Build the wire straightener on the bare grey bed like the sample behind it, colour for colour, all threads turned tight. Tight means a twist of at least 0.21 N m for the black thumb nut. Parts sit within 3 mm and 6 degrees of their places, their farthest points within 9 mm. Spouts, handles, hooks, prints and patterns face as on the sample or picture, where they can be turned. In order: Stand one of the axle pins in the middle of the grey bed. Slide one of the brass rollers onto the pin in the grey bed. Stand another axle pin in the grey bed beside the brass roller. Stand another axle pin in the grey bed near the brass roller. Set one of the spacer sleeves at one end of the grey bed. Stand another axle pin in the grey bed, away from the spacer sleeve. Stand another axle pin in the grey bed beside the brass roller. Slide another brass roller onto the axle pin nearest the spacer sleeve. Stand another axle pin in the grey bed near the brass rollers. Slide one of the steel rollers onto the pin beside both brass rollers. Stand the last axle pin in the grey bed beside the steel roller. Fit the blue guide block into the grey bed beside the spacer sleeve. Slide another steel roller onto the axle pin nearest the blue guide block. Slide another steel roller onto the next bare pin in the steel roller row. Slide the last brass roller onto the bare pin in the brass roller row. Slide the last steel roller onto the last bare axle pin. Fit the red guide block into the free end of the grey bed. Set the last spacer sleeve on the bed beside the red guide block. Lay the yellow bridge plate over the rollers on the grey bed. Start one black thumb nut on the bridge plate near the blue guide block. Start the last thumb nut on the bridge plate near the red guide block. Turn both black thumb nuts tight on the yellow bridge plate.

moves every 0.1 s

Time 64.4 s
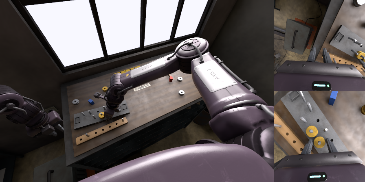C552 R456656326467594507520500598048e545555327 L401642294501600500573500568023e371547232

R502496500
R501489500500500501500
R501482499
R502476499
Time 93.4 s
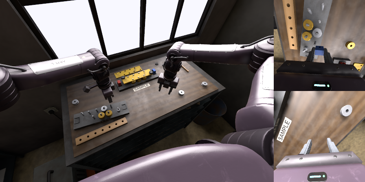C553 R547645360499600499591500458053e594545312 L459641342501600500456501590029e417546285

R550501512501506499500e514500489 L532504491500505500500
R550504511500506499500 L532506492501505500500
R547508511500507500500 L528508493501505500500e522504506
R544514510500507500500 L523510493500505500500
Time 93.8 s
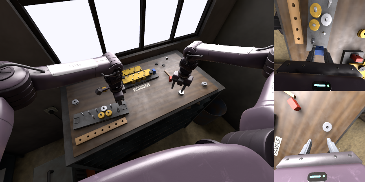C553 R569647366499600500586500449053e601546306 L473644339500600500464500593029e425548288

R535518508500505499500e499513502 L516511495500504499500
R520519504500504499500 L509510497500503499500
R508514501 L502506498
R501504500501501500500 L499502498
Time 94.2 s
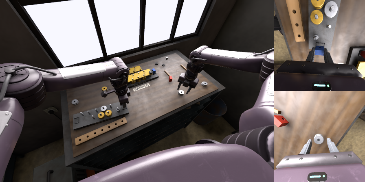C553 R579655369500600499582500443053e600550306 L478649338500600500468500595029e428550289

R499499498
hold
hold
R500499499
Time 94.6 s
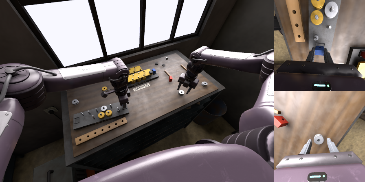C553 R579655369500600500582500443053e601551306 L478649338501600500468500595029e429551289

hold
L498499500
L497499501
hold
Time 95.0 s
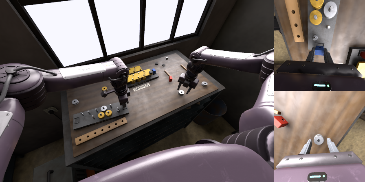C553 R579655369500600500582500443053e601551306 L478649338501600500468500595029e429551289

hold
R499500498
R499507498 L499502498
R498514498 L499506498500500501500
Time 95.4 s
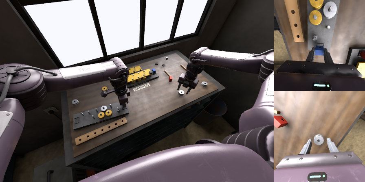C553 R579657369500600500582500443053e601551307 L477650338501600500468500595029e429551289

R498514498 L499506498
R499509499 L499505498
L499503498
L499502498
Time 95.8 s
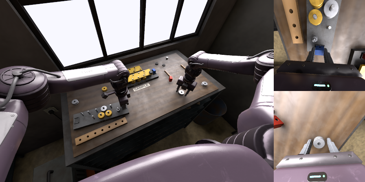C553 R579662369500600499582500443053e599553307 L477653338500600500468500595029e430553289

hold
L500500498
hold
hold
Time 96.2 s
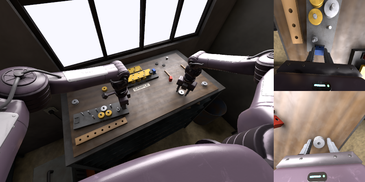C553 R579662369500600500582500443053e599553308 L477653338500600500468500595029e430553289

hold
hold
R499498497 L499498498
R498498497
R498498497 L499498498
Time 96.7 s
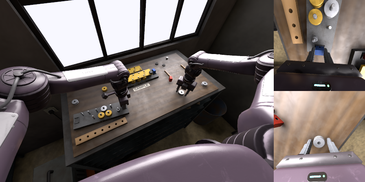C553 R579661368500600500582500443053e600553307 L477653338500600500468500595029e430553289

hold
hold
R500499499500500500460 L499499498500500500511
R500499499500500500460
R499499498500500500460
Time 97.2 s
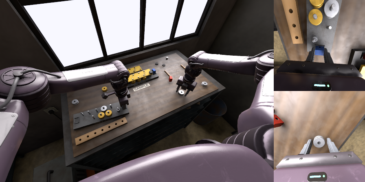C553 R579661368500600500582500443046e599553307 L477653338500600500468500595029e430553289

R499498498500500500460
R500498498501500500490
R500498498501500500490
R499498498500500500490
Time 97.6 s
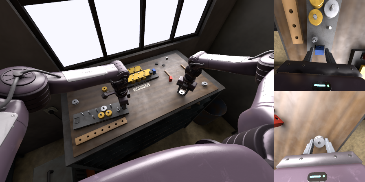C553 R579661368499600500582500443038e600553307 L477653338500600500468500595040e430553289

R499494499 L500492498
R499488499 L499483499501500500513
R493479497 L494479499501501499500
R484470494500501499500 L488479499500503499500
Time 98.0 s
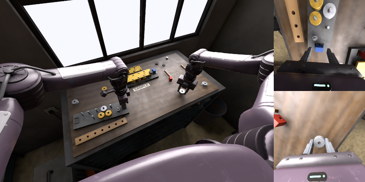C553 R577657368499600500582501443038e601551306 L476647338500600500469500595053e427550288

R472468491 L478484501500505500500
R460473489500501500500 L468491502500507500500
R453480487500501500500e488493511 L462497503500507500500e483492494
R450486486500502500500e483493514 L461499504500507500500
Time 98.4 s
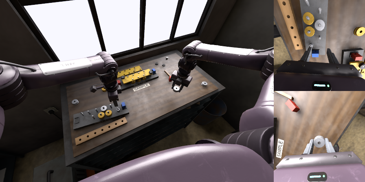C553 R562645364500600500581500442038e600548307 L464643340500600500478500597053e419545286

R449492485 L462499503500507500500
R450495484500501500500 L463499503500507500500
R450497485500501500500 L463499503500507500500
R449498485500501501500 L463499503500507500500
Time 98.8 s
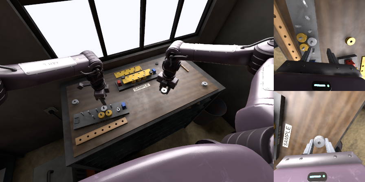C553 R539643358501600500580500440038e592547313 L448643342500600500489500599053e412543283

R448499485500502501500 L462499503500506500500
R448499485e463498519 L462499503500506500500
R449499485500501500500e462499517 L462499503500507501500
R449498485500501500500e460503515 L463500503501507501500e495499497
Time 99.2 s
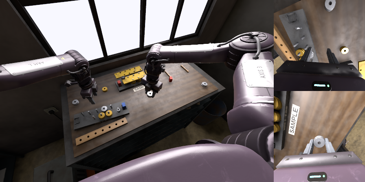C553 R517643352500600500579500438038e578547321 L431643344500600500499500600053e407542280

R449498485500501500500e458504514 L463500502500507500500e497499498
R448498486500502501500e454496511 L463499504500507500500e497502499
R450499485e452495508 L463503503500506500500e496511499
R450498485500501500500e452499505 L463505503501506500500e498511500
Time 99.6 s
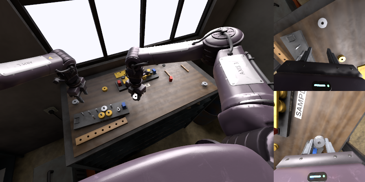C553 R494643346500600500577500436038e559546326 L415644347500600500510500600053e403543278

R449498485e452504502 L464508502501507500500e500516501
R449498485500501500500e451505499 L466510502500507500500e503519504
R451499486500502500500e449499495 L471514502500506500500e507522506
R453500486e449497492 L477517502500506501500e511524508
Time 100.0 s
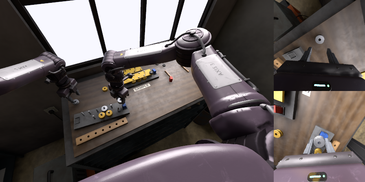C553 R471644340501600499576499435038e539547325 L400649349501600500520500598053e403550278

R462500489501501501500e459501490 L485516500500505501500
R474502492 L493513499501503500500
R487502495 L499507498
hold
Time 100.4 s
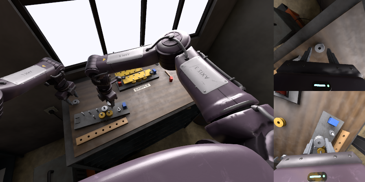C553 R459645337500600500575500434038e527547322 L395655349501600500525500597053e405555279

L502498498500500501500
L502498498
hold
L501499498
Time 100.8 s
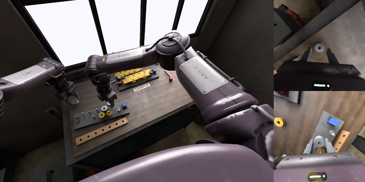C553 R458645337500600500575500434038e526548322 L395655349500600500525500597053e405555279

hold
R503499500
hold
hold
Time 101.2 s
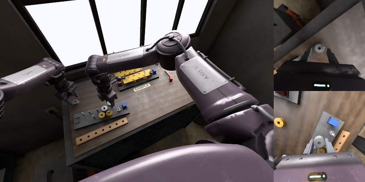C553 R459645337500600500575500434038e527548322 L395655349500600500525500597053e405555279

hold
R501500499 L501500498
R501503498 L500508498
R501505498 L499515498e513522506
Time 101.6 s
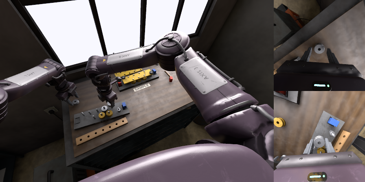C553 R459646337500600500575500434038e526548322 L395658350500600500525500597053e406556280

R502506499 L500514498
R502507499 L501509497
R502510499
R501513499 L502500497
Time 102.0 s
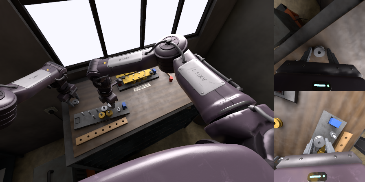C553 R459650337500600500575500434038e526550322 L394661349500600500525500597053e408561280

R501514499
R502513499
R502509499
R501505499
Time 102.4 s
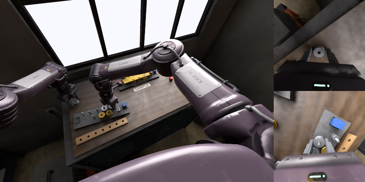C553 R459655337500600500575500434038e525554322 L394661350500600500525500597053e408561281

R501502498
hold
hold
hold
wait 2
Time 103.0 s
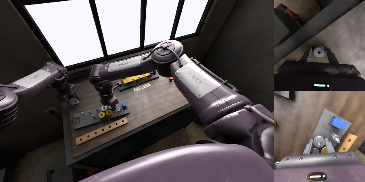C553 R459656337500600500575500434038e524554322 L394661350500600500525500597053e408561281

L504498496
hold
hold
hold
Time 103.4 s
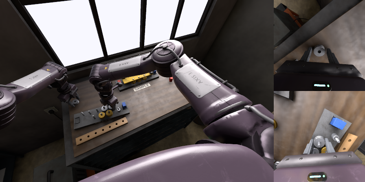C553 R459656337500600500575500434038e525554322 L395661349500600500525500597053e408561280

R501499499500500500511 L502499497500500500460
L502499497500500500460
L501499497500500500460
hold
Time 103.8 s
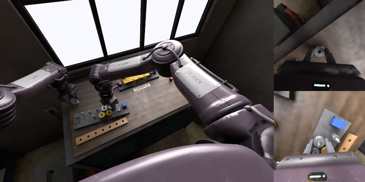C553 R458656337500600500575500434042e524554322 L395661349500600500525500597038e408561280

L502498497500500500460
hold
R502498499 L502497498
R502492500 L501492498
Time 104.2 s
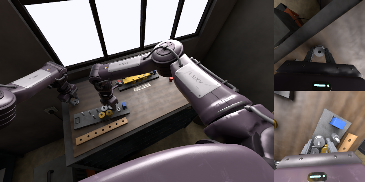C553 R459656337500600500575500434049e525554322 L395661349500600500525500597038e408561280

R502484500 L503484496
R502477499 L509476493500501500500
R506474499500500499504 L518471490500502500500
R518478504501500499500 L529473485500503500500
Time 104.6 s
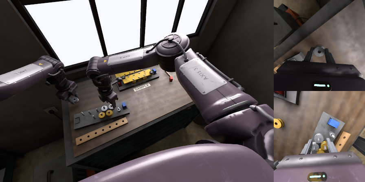C553 R460646337501600500575500434049e527549322 L400651347500600501527499596038e402553277

R530485509502500499500e523486506 L538478482500503500500
R543492514502500499500 L542485481500503500500
R550496517501500498500 L543490480499503500500
R552498517501500498500 L544494480499503500500
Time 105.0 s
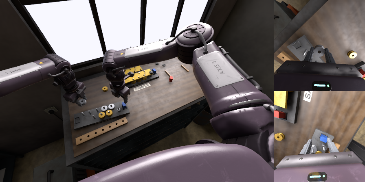C553 R479643344503600503575500434053e541544326 L418645338500600500532500595038e396548273

R550498516502500498500 L542496481500503500500
R549497516503500498500e533494500 L540497481500503500500
R545498514502500498500e529493498 L536497482500503499500
R534499510501500498500 L528498486500502499500
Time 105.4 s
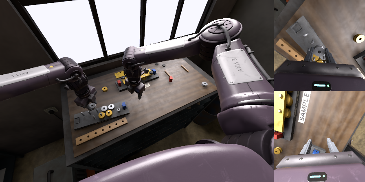C553 R499642351505600506575500434053e557541326 L434645331500600500536500593038e396548273

R522499507501500499500 L517499490
R509499503 L508499495500501500500
R502499500
hold
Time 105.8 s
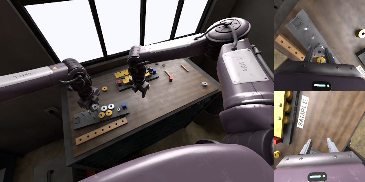C553 R503642352506600507575500434053e562541325 L438645329500600500537500593038e397548274

hold
hold
hold
R500499498 L499499500
L499499501
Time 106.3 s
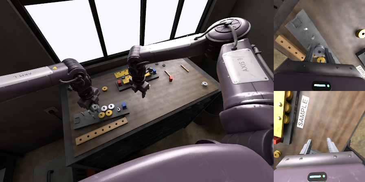C553 R503642352506600507575500434053e562541325 L437645330500600500537500593038e396548274

hold
hold
R500499499 L500502498
L500506498
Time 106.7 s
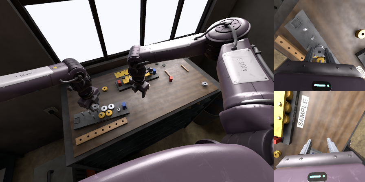C553 R503642352506600507575500434053e562541325 L437645330500600500537500593038e397548274

L500507499e506503504
L500507499e506503504
L500509499e503505503
L500512498e503507503
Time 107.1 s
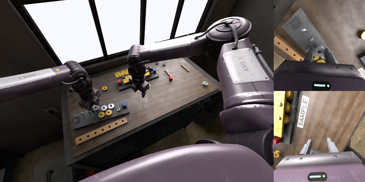C553 R503641352506600507575500434053e562540325 L437649330500600500537500593038e398549274

R500500498 L500515498
L500514499
L500510499
L500505499
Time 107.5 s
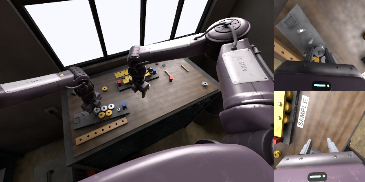C553 R503642352506600507575500434053e562541325 L437655330500600500537500593038e399553275

hold
L500499498
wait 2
L500500499500500500510
L500500499500500500507
hold
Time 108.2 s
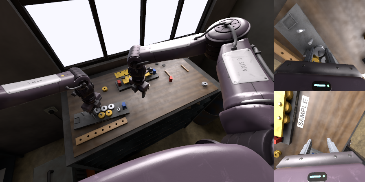C553 R503642352506600507575500434053e562541325 L437656330500600500537500593038e399553276

hold
hold
hold
R502499499 L500498498
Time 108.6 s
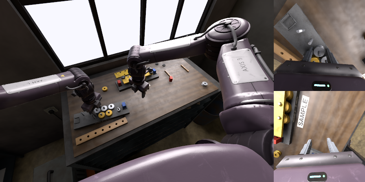C553 R503642352506600507575500434053e562541325 L437656330500600500537500593045e399554275

R513499502501500499500 L501492498
R527499506501499499500 L501485499
R540500510502499499500 L501479499
R549501514502499498500 L500475500500500500508
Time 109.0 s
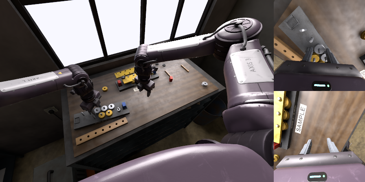C553 R514642355507599509576500435053e570540323 L438651330500600500537500593045e398551275

R553502515502498498500e530498490 L500479506500504501500
R553502515503498498500 L500487512501508503500
R552503514503499498500e531508487 L501494518502511504500
R552504514502499498500e530511486 L500496523502513504500
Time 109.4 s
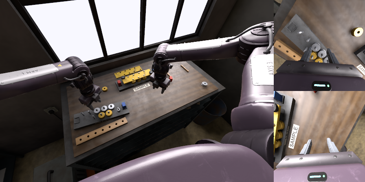C552 R534643362510599512577500437053e585541317 L437645334497600501544500590053e401547277

R553504515502499498500e528511485 L500498525503513504500
R552504514503499498500e525512485 L500499525503513505500
R551505513503499497500e522511485 L500499525503513505500
R551504514503499497500e519513486 L500499525504513504500
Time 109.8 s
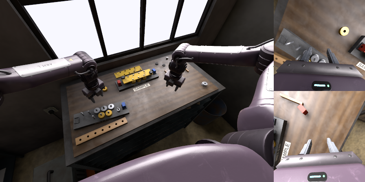C553 R560646369513598516578500438053e597546309 L437644347490599507564501577053e410546282

R551504514503499498500e516510487 L500499525504513503500
R552504514503498498500e512506490 L500500524504514503500
R551503515503498498500 L501500525505514503500
R551503514503499498500 L501502525505513503500
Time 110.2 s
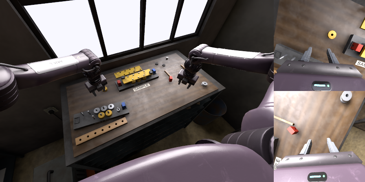C553 R584648377515597520580500440053e605549303 L438644359488598515579500562053e417546286

R551503514503499498500 L501504524504513503500
R551503514503499498500 L501505524504513503500
R551503514503499498500 L501507523505513502500
R551502514503498498500 L501510522506513502500
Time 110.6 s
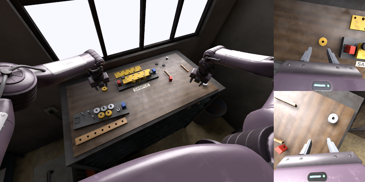C553 R607651383517596524581500441053e607551300 L438647371488596524589500545053e425550288

R550501513503498498500 L501513518505512502500
R546502512503499498500 L500513513504511501500
R535505509 L500511507504509501500
R522506506501499499500 L499509502503505501500
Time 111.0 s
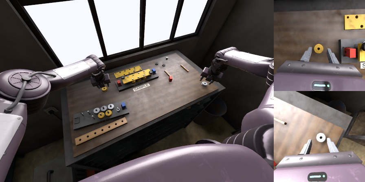C553 R627653389519594527582500443053e604554302 L439653378490594532596500529053e428555289

R509503502501499499500 L499505498501502500500
R502500499501500499500
L499498497
R499498497
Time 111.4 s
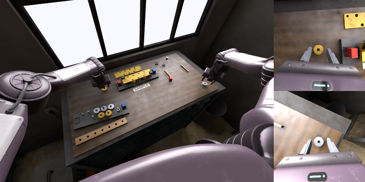C553 R630654390519594528583500444053e604555303 L439654378491594533596500527053e428556289

hold
hold
hold
R497498498 L498499497
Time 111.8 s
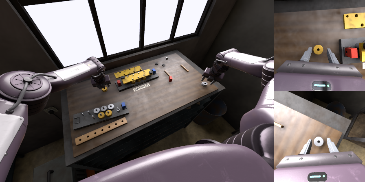C553 R630654390520594528582500443053e604555303 L439654378491594532596500527053e428556289

R497498498
L498499497
hold
hold
hold
